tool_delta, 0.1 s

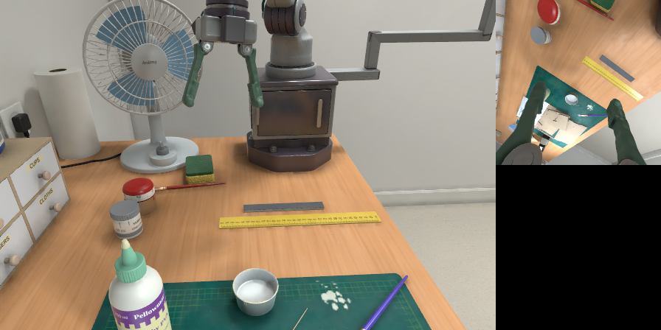R -43 159 539, -8 98 -20, 93 14 33, 100. Camera 405, -1 46 89, 100 2 0

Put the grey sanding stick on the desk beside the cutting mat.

R480512533503493486489
